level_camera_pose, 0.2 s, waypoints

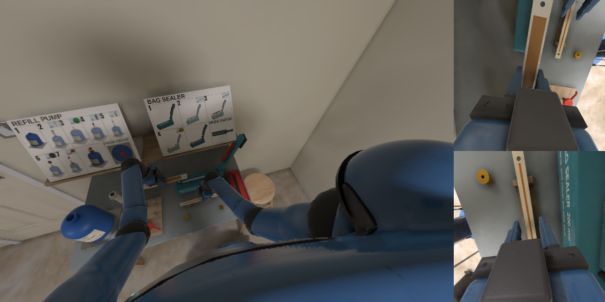R -149 925 339, -33 94 -10, -29 0 96, 39. L -359 808 386, 33 94 10, 28 0 -96, 29. Base. Camera 968, 0 80 60, 100 0 0
R463731335467594490471500596039 L410702346533594510528500404029 B500500500

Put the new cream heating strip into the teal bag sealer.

R462735335467594490471500596036 L410702346533594510528500404020
